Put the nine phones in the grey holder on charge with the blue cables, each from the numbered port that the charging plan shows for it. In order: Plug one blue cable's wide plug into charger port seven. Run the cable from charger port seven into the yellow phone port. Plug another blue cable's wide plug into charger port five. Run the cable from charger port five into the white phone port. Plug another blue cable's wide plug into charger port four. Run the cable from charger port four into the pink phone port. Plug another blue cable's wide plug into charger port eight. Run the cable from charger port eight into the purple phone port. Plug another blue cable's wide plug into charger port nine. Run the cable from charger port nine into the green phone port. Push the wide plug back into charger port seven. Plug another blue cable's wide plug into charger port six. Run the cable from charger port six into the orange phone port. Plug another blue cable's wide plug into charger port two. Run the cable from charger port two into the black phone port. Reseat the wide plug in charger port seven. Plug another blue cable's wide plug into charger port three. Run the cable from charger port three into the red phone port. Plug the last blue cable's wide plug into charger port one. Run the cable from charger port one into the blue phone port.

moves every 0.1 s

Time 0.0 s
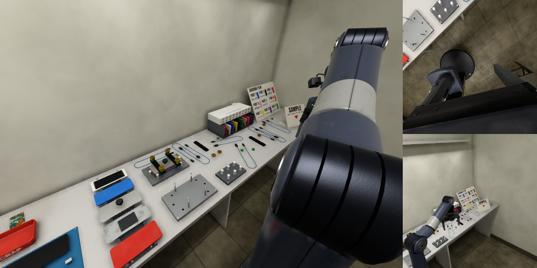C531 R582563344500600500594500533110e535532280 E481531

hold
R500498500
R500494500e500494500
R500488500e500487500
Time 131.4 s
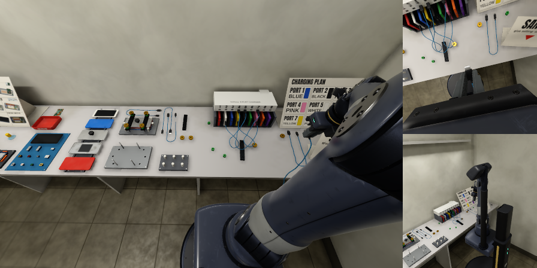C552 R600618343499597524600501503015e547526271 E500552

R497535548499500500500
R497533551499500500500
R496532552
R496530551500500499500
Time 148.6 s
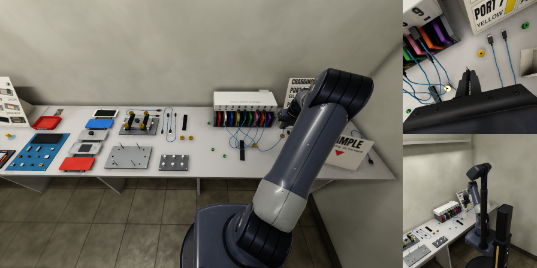C552 R611664392502599514599500488006e575555322 E500552

R497514528499484501500
R498511518500491500500
R500508510
R500503504
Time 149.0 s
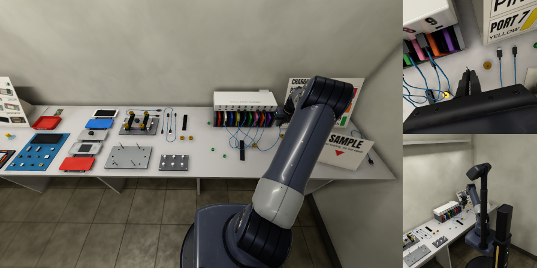C552 R611669399500599514600500499006e577563329 E500552

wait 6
R500499499
hold
hold
R499503500
R497507503500499500500
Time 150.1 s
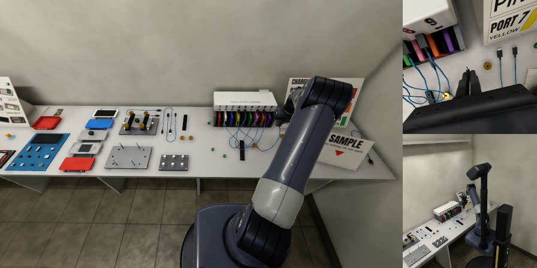C552 R611669399500599514600500499006e577564329 E500552

R493513506499499500500
R491519508
R491521509499500500500
R491519510499500500500
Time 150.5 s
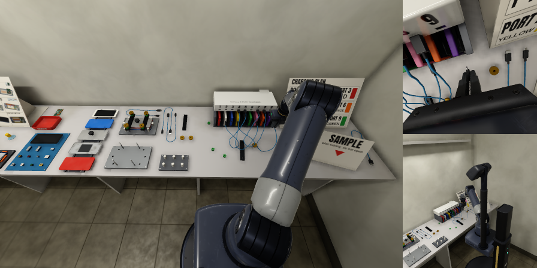C552 R607677403500599512600500500006e576570334 E500552

R492514509499500500500
R496508508
R498503506
R499500506
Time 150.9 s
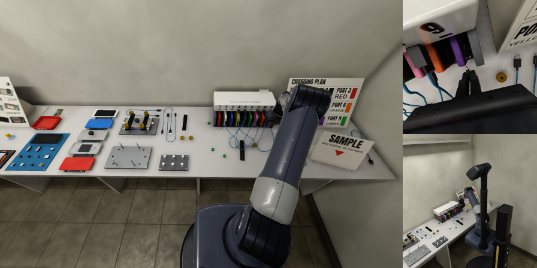C552 R605682407500599511600500499006e576575337 E500552

R500499506
R500499506
R500499505
R500498506
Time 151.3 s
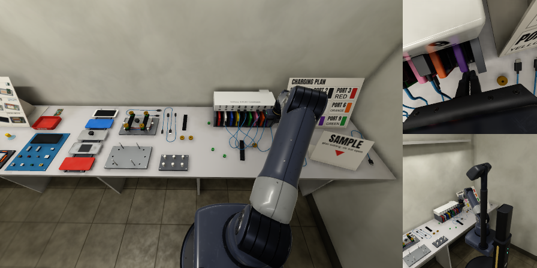C552 R605682409500599511600500500006e576577338 E500552

R500498506
R500499507
R500499507
R500498505
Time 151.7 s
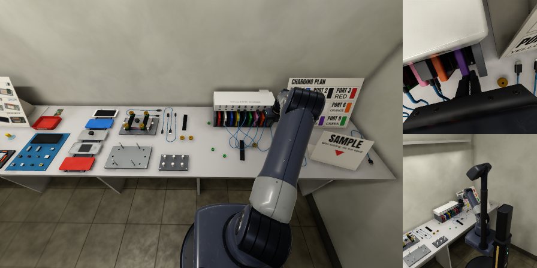C552 R605682411500599510600500500006e575578339 E500552

hold
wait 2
R500498504
R500498502
R500498501
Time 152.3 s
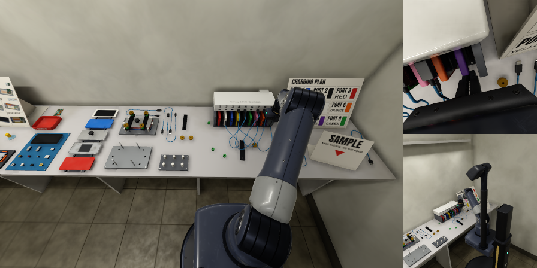C552 R605682411500599510600500500006e575578339 E500552

R500498500501500500512
hold
hold
hold
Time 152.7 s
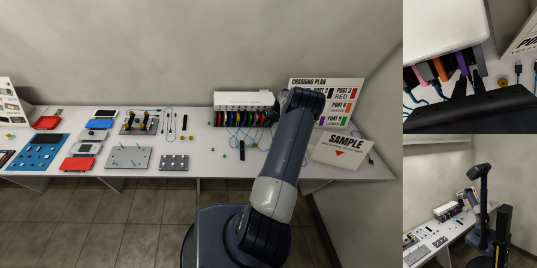C552 R605681411500599511600500500018e575578339 E500552

hold
R500495497
R500489496
R500481492
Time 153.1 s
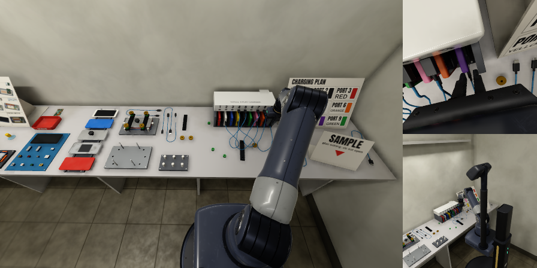C552 R605678410500599511600500500018e575576338 E500552

R500473489
R500468487
R499469486
R499476488
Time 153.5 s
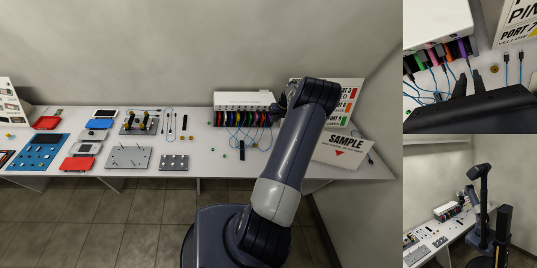C552 R605666405500599511600500500018e574566332 E500552

R500484492
R500492496
hold
R500499499
hold
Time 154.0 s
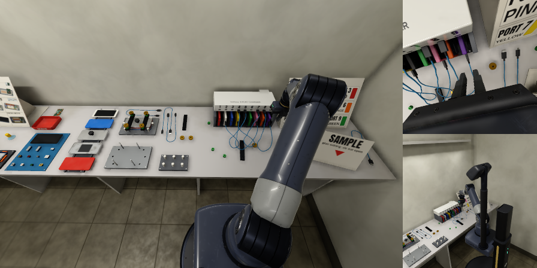C552 R605663403500599511600500500018e573563330 E500552

R500498499500500500506
R500493499
R502487499
R508482500501501500500
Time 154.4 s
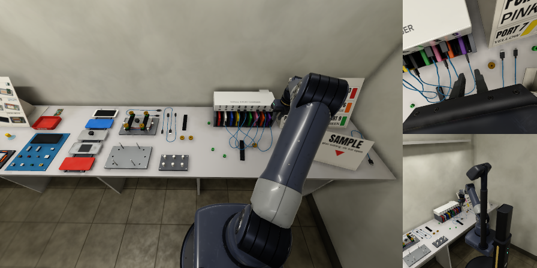C552 R606659403500599511600500499024e573562329 E500552

R516480501501502499500
R527484501502503499500
R537493502503503500500
R542509503502504500500
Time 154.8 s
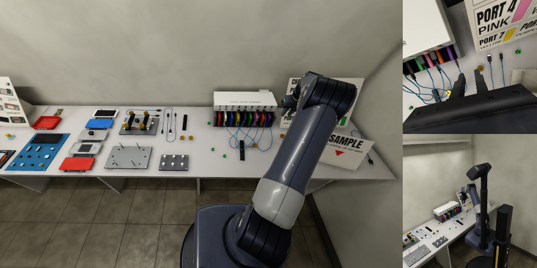C552 R617654404501599514600500496024e578563328 E500552

R542522504502504500500
R534532502503503500500
R525536501502502499500
R516535501501502499500
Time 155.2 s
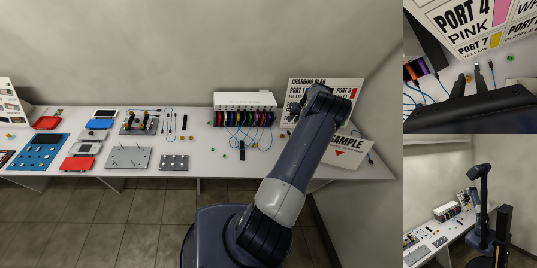C552 R633669406502599516600500491024e587576331 E500552

R508530501
R503520499
R501512499
R500505499
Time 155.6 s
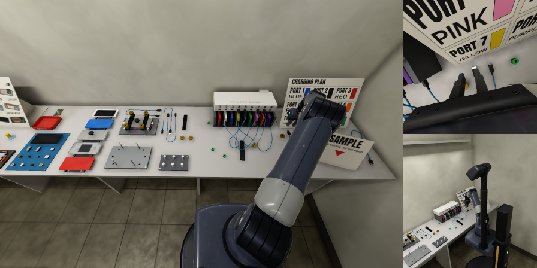C552 R635677406502599517599500490024e589583333 E500552

hold
hold
hold
R500501498
R501505497501500500500
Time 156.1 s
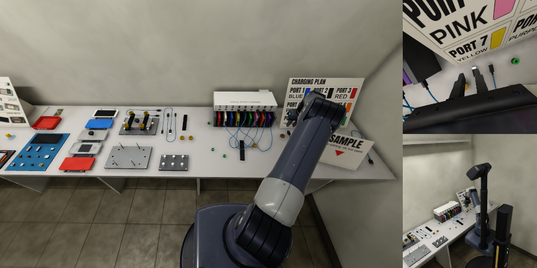C552 R635678406502599517599500490024e590583333 E500552

R502510495
R503513494
R504514493500501500500
R504514493
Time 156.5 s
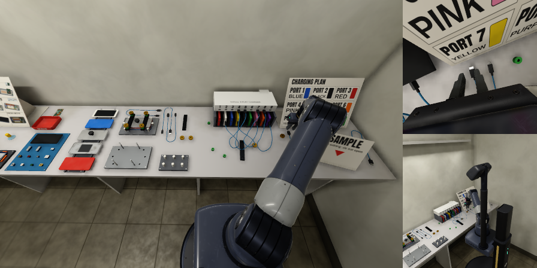C552 R636683404502598517599500489024e591585333 E500552

R503511494
R501507496
R500502498
hold
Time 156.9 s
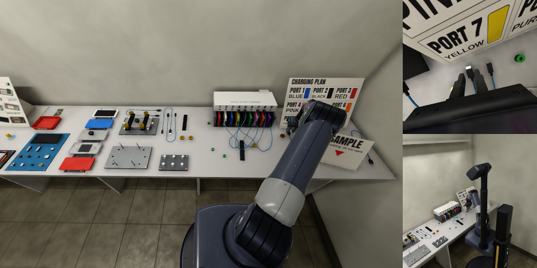C552 R637687402502598517599500489024e592587333 E500552

hold
R500503499501501500500
R500507498
R500508497500501500500
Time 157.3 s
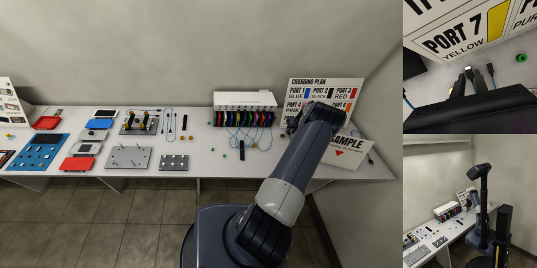C552 R637689402502598518599500488024e592587333 E500552

R500506498
R500504499
hold
hold
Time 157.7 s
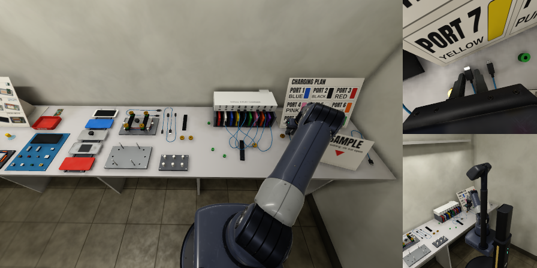C552 R637691402502598518599500487024e593589333 E500552

R499498499500501500476
hold
hold
hold
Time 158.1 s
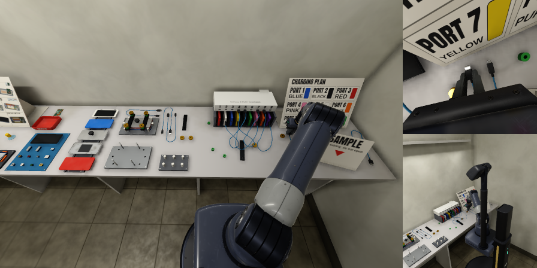C552 R637691402502598518599500487015e593588333 E500552

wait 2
R500498499
R500496499
R500492498
R499489496
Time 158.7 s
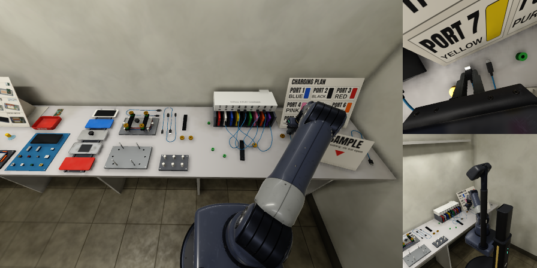C552 R637689401502598518599500487015e592587333 E500552

R498486493499499500500
R498482491
R498477488
R497473485499499500500
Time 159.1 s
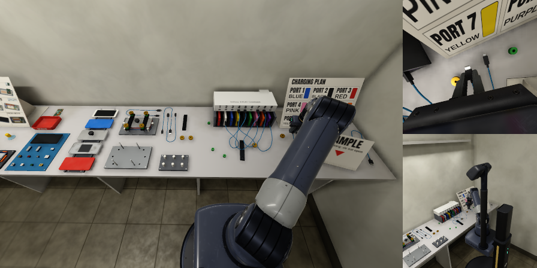C552 R636681397502599517599500488015e591580330 E500552

R496470481
R496466478499499500500
R496462476
R495457473500499501500
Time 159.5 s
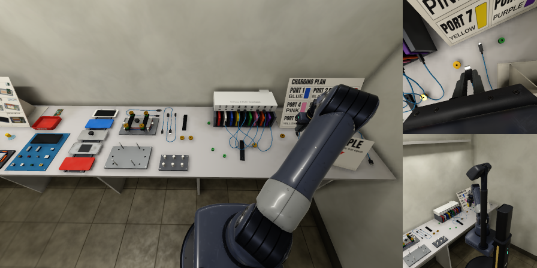C552 R635665388502599516599500489015e588566323 E500552

R495454471501498501500
R495451470501498500500
R495448469502498500500
R496446468503498500500
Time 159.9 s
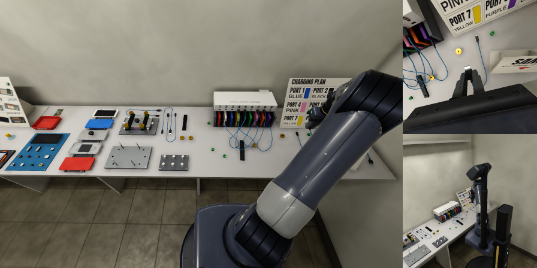C552 R633644375502598519600500492015e582549310 E500552

R497445471504498500500
R499444474505498499500
R500443478506499500500
R500443481507499500500
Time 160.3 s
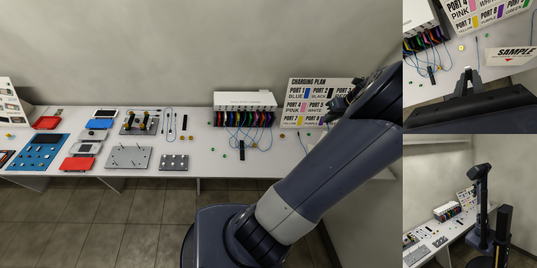C552 R633619365502596528600500494015e574537295 E500552

R500445483507498500500
R499443482507498500500
R497444482506498500500
R496446483505499500500
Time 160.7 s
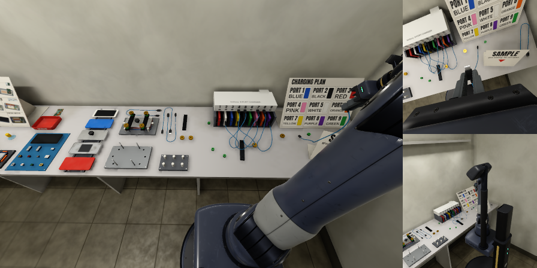C552 R632594357501593537600500497015e566531284 E500552

R493449482504499500500
R491455481503499500500
R488462480502499500500
R484469479
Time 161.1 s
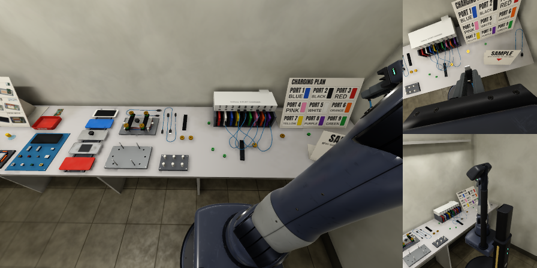C552 R628575349501591541600500498015e559528277 E500552

R481475478499499500500
R479478476497499500500
R477483474496500500500
R477488474496500500500
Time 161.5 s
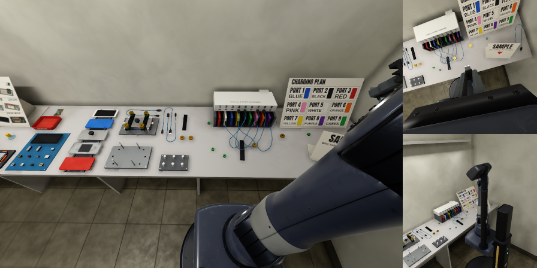C552 R619567338501593538600499499015e550526270 E500552

R478492475496500501500
R479496476495500501500
R481501480495500500500
R482504482496500500500
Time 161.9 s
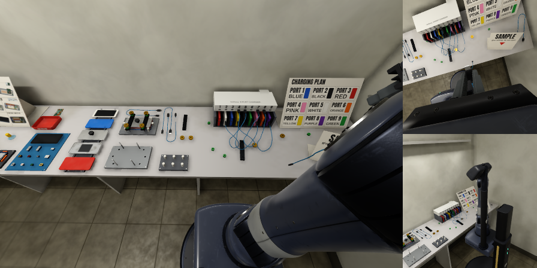C552 R611566329501595533600500499015e541525264 E500552

R485506485497500500500
R488506488497500500500
R490505491
R493503494498500501500
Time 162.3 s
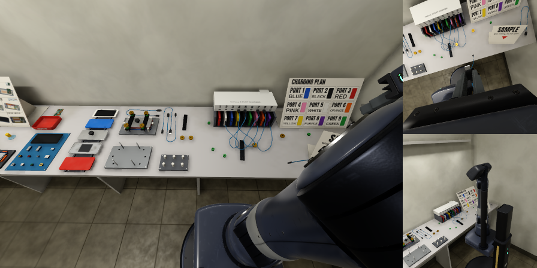C552 R605568323501596529600500499015e535525260 E500552

R496501497
hold
R500500500
hold
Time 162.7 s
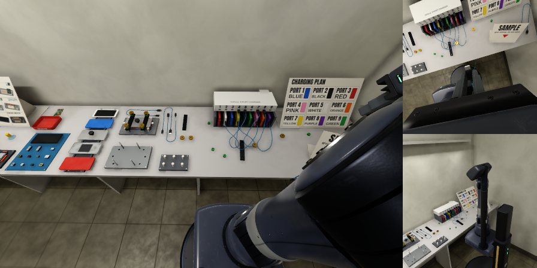C552 R604568323500596528600500499015e534525260 E500552

hold
hold
hold
R500500501
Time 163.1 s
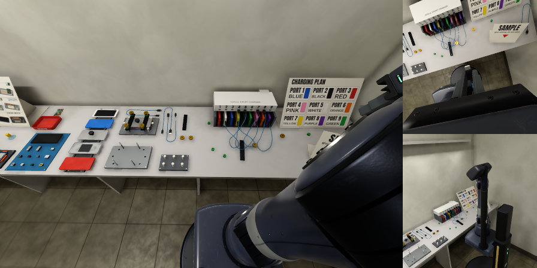C552 R604568323500596528600500499015e534525260 E500552

hold
hold
hold
hold
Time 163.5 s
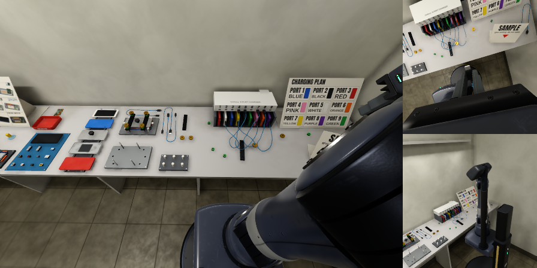C552 R604568323500596528600500499015e535525260 E500552

hold
hold
hold
hold
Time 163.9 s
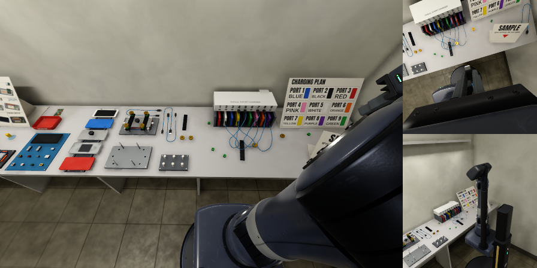C552 R604568323500596528600500499015e535525260 E500552

hold
hold
hold
hold
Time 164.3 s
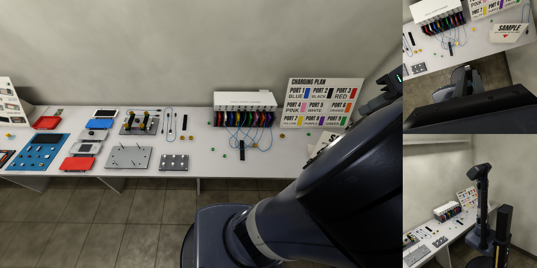C552 R604568323500596528600500499015e535525260 E500552

hold
hold
hold
hold
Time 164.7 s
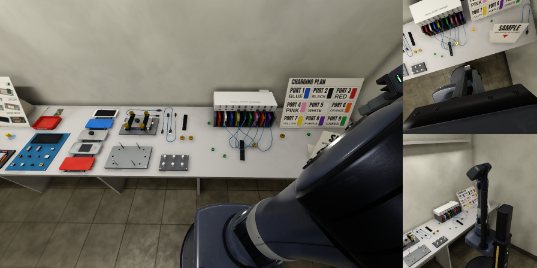C552 R604568323500596528600500499015e535525260 E500552

hold
hold
hold
hold
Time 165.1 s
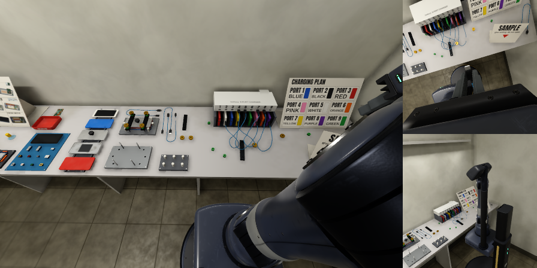C552 R604568323500596528600500499015e535525260 E500552

hold
hold
hold
hold
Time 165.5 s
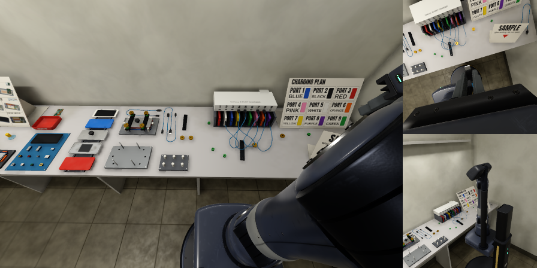C552 R604568323500596528600500499015e535525260 E500552

hold
hold
hold
hold
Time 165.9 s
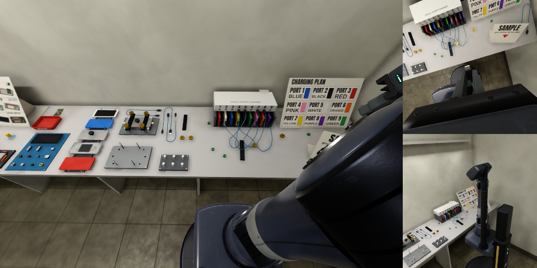C552 R604568323500596528600500499015e535525260 E500552

hold
hold
hold
hold
